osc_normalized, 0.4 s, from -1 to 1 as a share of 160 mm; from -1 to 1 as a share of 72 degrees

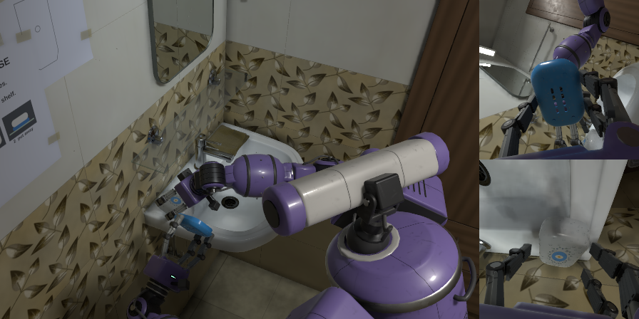R 663 -333 885, 59 -16 -79, 26 97 0, 102. L 520 -174 983, -8 -88 46, -62 -32 -72, 82. Camera 83 570 1960, 29 -71 -64, -91 -42 5

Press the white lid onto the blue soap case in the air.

[0.000, 0.000, 0.000, 0.000, 0.000, 0.000, 0.14, 0.000, 0.000, 0.000, 0.000, 0.000, 0.000, 0.14]
